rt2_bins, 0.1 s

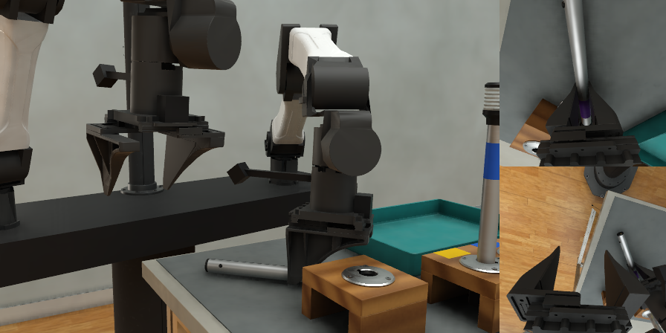R 350 -188 139, -5 -3 -100, 0 100 -3, 75. L 450 -17 14, 4 -8 -100, -55 83 -9, 18. Camera 918 -444 260, -79 59 -16, 60 80 0

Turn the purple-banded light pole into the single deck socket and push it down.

0 128 128 128 128 128 128 0 127 128 128 126 126 127 228
